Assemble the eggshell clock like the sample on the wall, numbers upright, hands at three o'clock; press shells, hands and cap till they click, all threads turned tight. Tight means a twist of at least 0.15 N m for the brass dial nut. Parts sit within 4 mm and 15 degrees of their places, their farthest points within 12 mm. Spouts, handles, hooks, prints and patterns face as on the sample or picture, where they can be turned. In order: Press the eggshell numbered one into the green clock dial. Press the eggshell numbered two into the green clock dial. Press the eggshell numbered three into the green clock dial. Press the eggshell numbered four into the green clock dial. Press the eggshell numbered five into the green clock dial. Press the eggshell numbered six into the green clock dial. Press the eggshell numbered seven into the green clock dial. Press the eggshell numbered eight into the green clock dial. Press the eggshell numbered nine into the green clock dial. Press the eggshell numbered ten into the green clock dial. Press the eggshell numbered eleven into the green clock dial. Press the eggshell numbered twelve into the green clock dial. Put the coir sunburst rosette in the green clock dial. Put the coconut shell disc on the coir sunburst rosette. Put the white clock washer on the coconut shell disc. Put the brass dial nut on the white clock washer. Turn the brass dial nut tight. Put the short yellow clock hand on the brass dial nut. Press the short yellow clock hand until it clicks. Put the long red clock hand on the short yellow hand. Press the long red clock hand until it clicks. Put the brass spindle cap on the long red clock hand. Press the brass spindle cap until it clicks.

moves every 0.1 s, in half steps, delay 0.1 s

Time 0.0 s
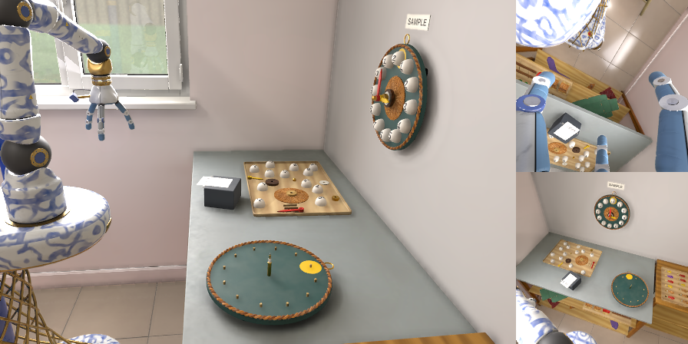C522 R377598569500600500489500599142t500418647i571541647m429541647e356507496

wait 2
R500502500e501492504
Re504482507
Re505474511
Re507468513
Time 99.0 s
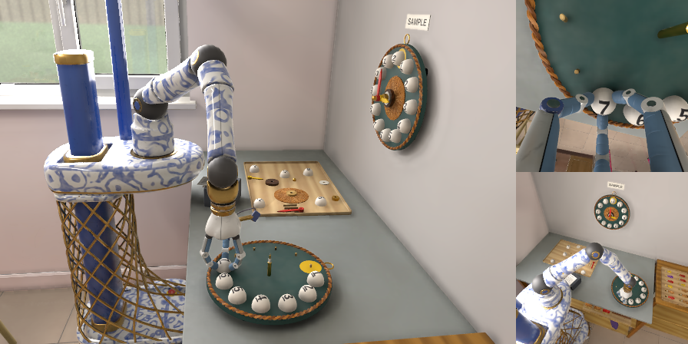C522 R480654466501600499494500400030t500479645i522512645m480512645e467537525

R500532500i470483481m529482481
hold
hold
R500520502t500519491i476487487m522486487
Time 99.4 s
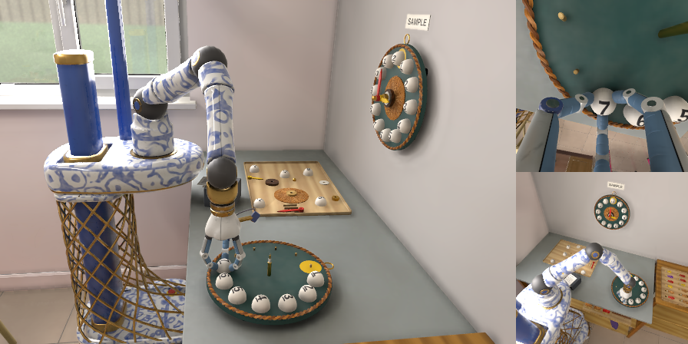C522 R480655466501600499494499400030t500479645i522512645m480512645e468537525

R500510502t500507498i491495497m508495497
R500504502t500499500i500500501m500500501
R500496500t500499500i501500500
R500476502t500498500i501500500m499501500
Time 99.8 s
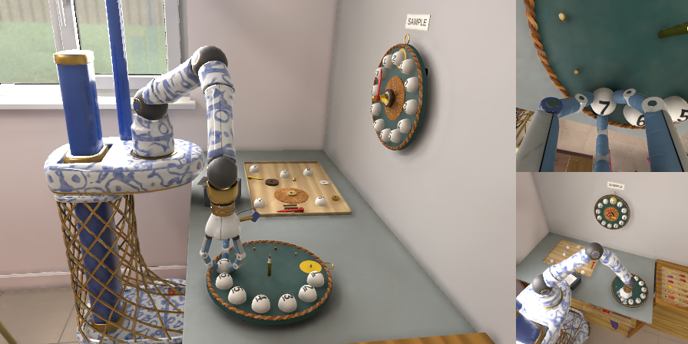C522 R480654466501600499494500400033t500478646i523513646m479513645e467537525

R502456508t500498499i501501499m499501499
R515448536t500493500i505503500m495503500
R528454563t500490501i506504501m493504501
R536472583m493503501
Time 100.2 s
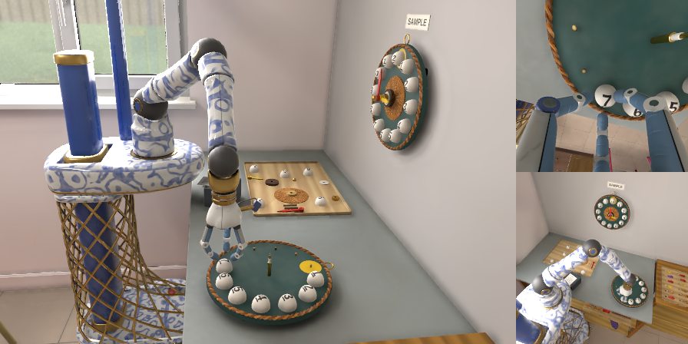C522 R482646469501600500494500400038t500474645i525514645m477514645e467531530

R538490593t500495501i503502501
R541500597
R543504597t500498500
R541504595502500500500m499500500
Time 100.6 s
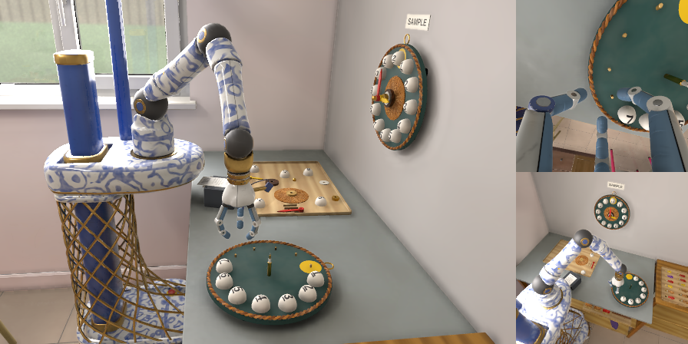C522 R490643489501600499494499400052t500466646i529517647m471517646e469523544

R541504595t500499500
R541506597
R541506597
R541504597
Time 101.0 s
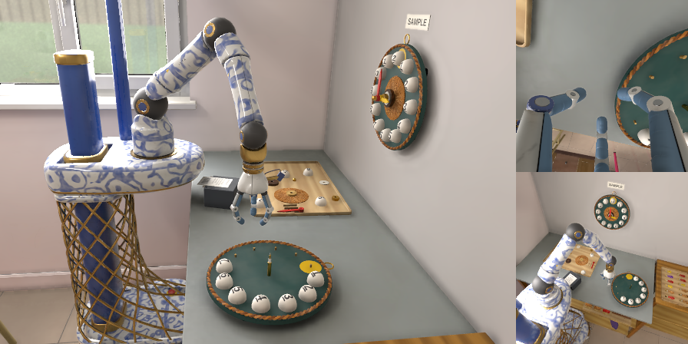C522 R499644510501600500494500400053t500465646i530517647m470517646e472520557

R541504597
R541504595
R541504595
R541506597502500498500
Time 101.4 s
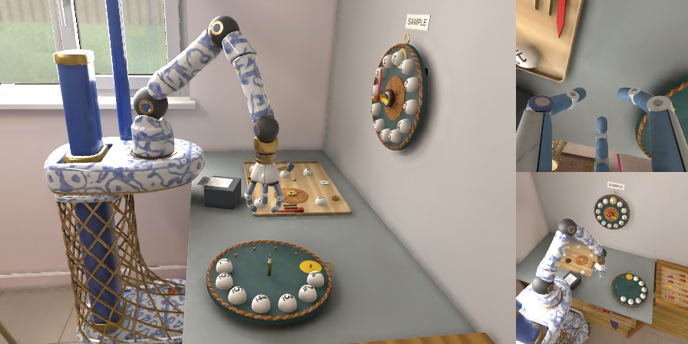C522 R510645534501600499494500400053t500465646i530517647m470517646e474519574

R541506597
R541504597
R541504595
R541504595
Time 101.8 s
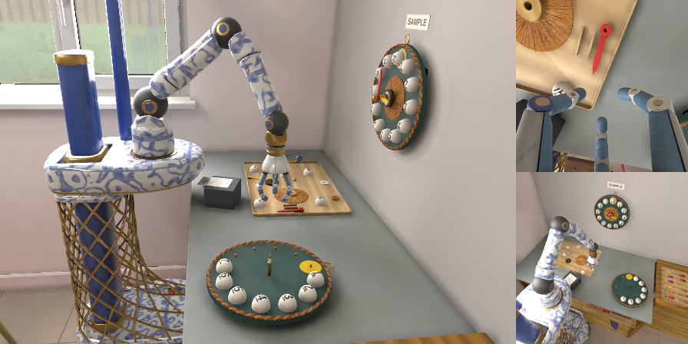C522 R518646553502600500494500400053t500465646i530517647m470517646e475520583

R541504597
R539506595e502522562
R541504595
R541504595
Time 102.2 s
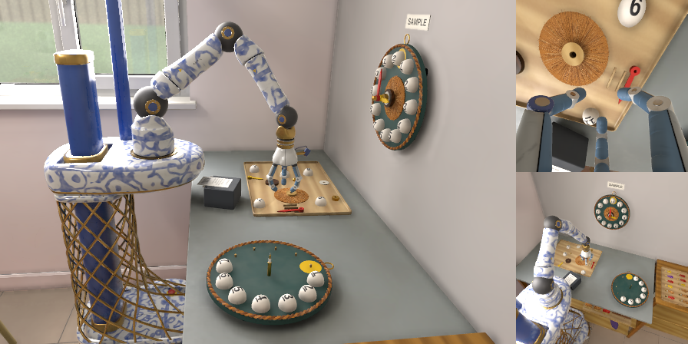C522 R528647577501600500494500400053t500465646i530517647m470517646e475526601

R539506595
R541506597
R541504595502500498500
R541504595
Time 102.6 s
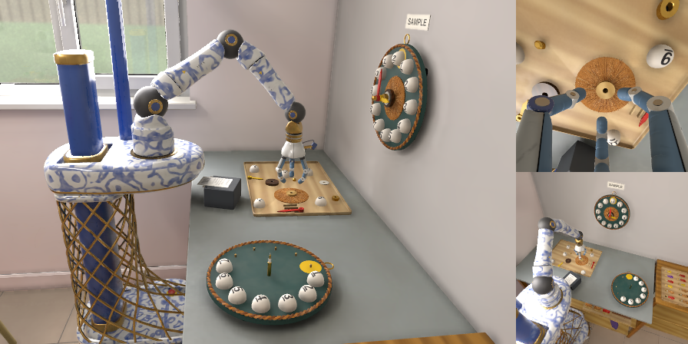C522 R537649598502600500494500400053t500465646i530517647m470517646e476534611

R541504595
R541504595
R541504597
R541504597
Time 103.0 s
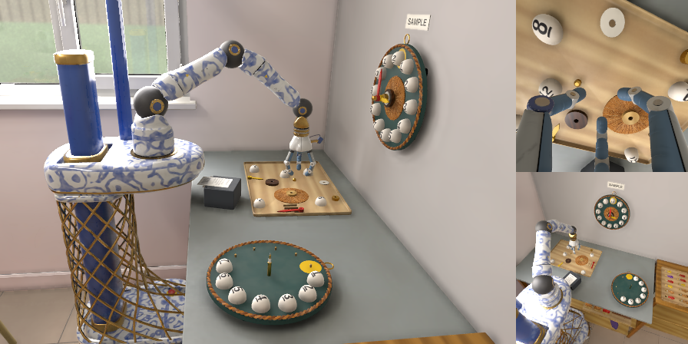C522 R547649620502600500493500400053t500465646i530517647m470517646e477544620

R541504593
R536506583
R530506569502500498500
R523504551
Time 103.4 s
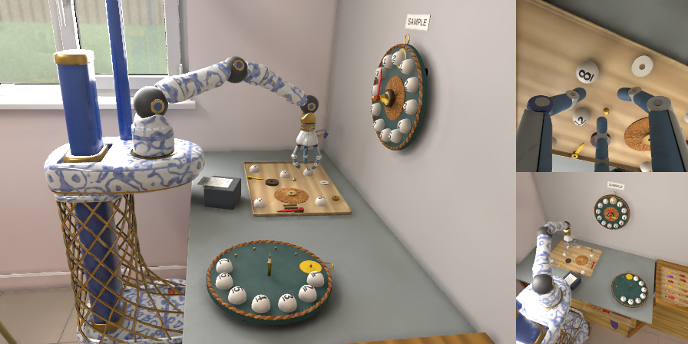C522 R555651639502600500494500400053t500465646i530517647m470517646e480559623

R515502532
R506500514
hold
hold
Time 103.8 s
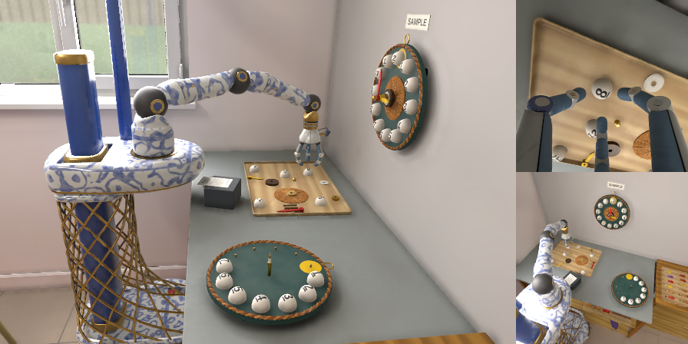C522 R558651646503600500494500400053t500465646i530517647m470517646e482564622

hold
R502514500
R504528500
R504536500
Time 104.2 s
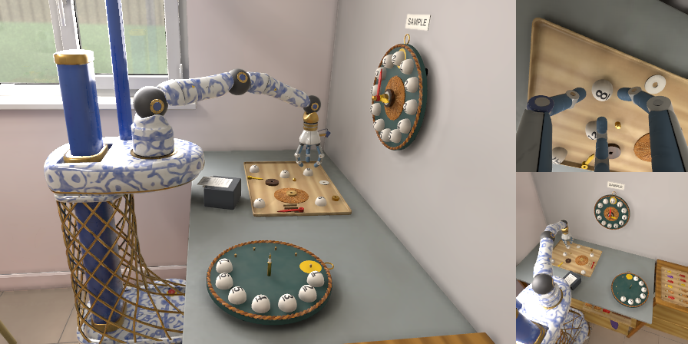C522 R558654646503600500494500400053t500465646i530517647m470517646e482567622

R502538500
R500532500
R500520500
R500508500
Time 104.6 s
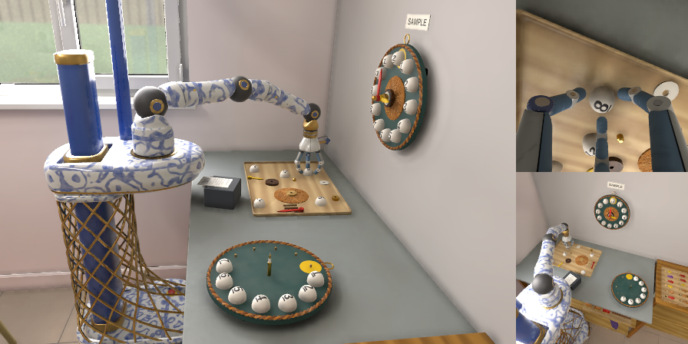C522 R558661646503600500494501400053t500465646i530517647m470517646e483572621

hold
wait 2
Rt500504500i496497500m503498500
hold
Rt500504500i496497500m503498500
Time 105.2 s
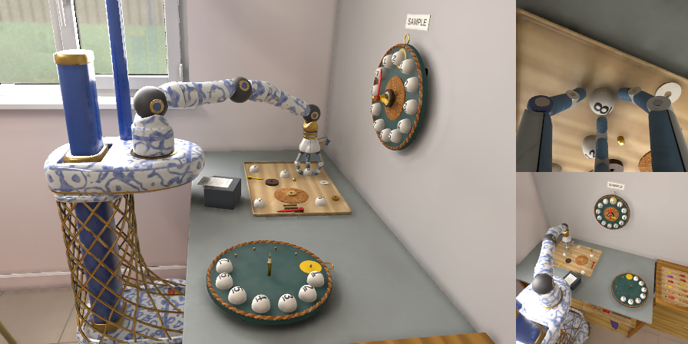C522 R558661646503600500494501400050t500467646i528516647m471516646e483572621

Rt500504500i495498500m503498500
Rt500504500i495498500m503498500
Rt500504500i495498500m503498500
Rt500504501i496497500m503498501
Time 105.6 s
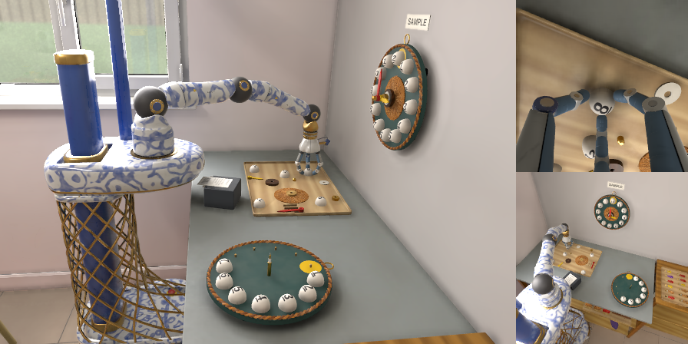C522 R558661646503600500494501400041t500471646i523514647m475514646e483572621

Rt500504501i496497500m503498501
Rt500501500i499499500m501500500
Rt500510495i487492493m513493494
Rt500520490i475485485m525486486
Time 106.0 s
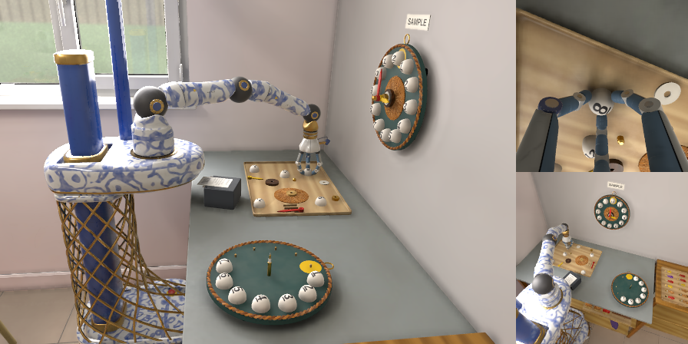C522 R558661646503600500494501400036t500474647i521512647m476513647e483572621

Rt500526486i468482477m532482479
R500486498i469482478m530482480
R500462496i469483479
R491448478500504500500
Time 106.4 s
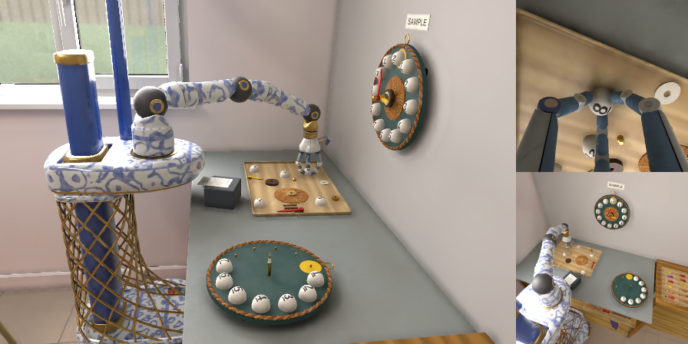C522 R558659645503600500494501400031t500476645i519511646m479513646e483569621

R477452447500512500500t500523488
R466462421500518500500e470406507
R459476405500520500500
R457488399498520502500
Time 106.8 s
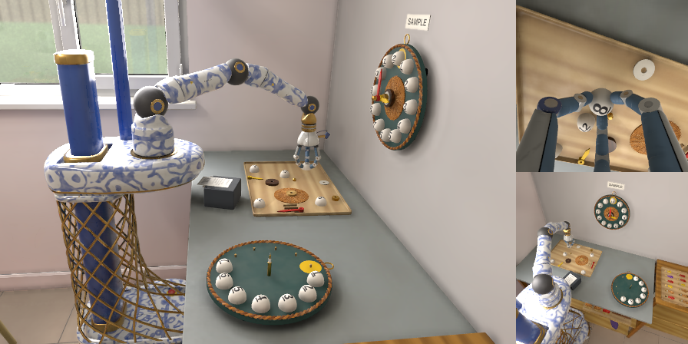C522 R553650632504600501484502401031t500477645i519511646m479512646e477549622

R457492397498520502500
R457492399498520502500
R457492399498518502500
R459492399498518502500
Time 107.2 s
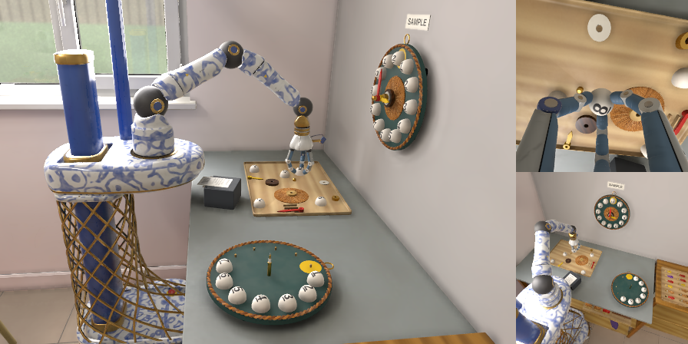C522 R544648613503600500471501404031t500477645i519511646m479512646e475539618

R457492397498520502500
R457490397498520500500
R459490399500520500500
R459492399500520502500
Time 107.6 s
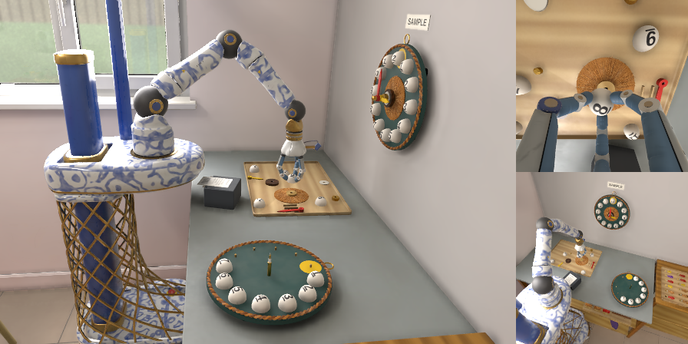C522 R535646590503600500457501410031t500477645i519511646m479512646e474530609

R459492397498520502500
R457490399498518502500
R457490401500518500500
R459492399500520500500i469484479m529481480
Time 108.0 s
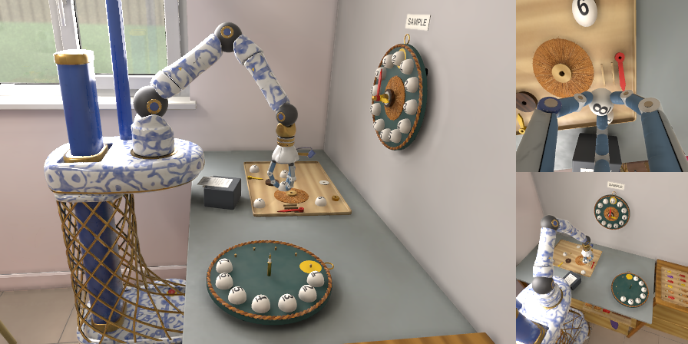C522 R525644568502600499444501417031t500477645i519511646m479512646e474524598

R459492397498520502500
R459490399498520502500
R457492401498520500500e505496454
R457492399500518500500e505500452
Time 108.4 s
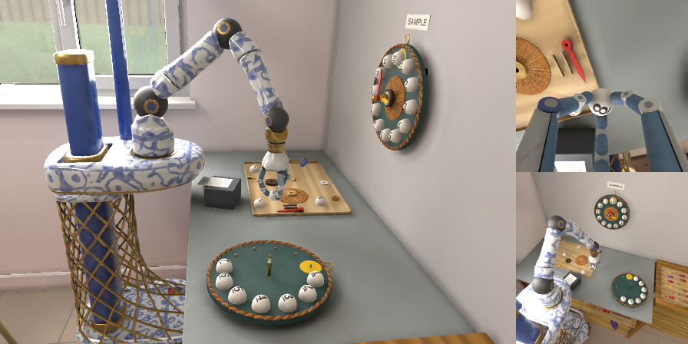C522 R514642543502600499430501428031t500476645i519511646m479512646e475520584

R457492399500518500500t500518492i475487486m523485486e505502446
R457492399498520500500t500516493i478489488m521486488e503502444
R459490399498520502500
R459490399500520502500
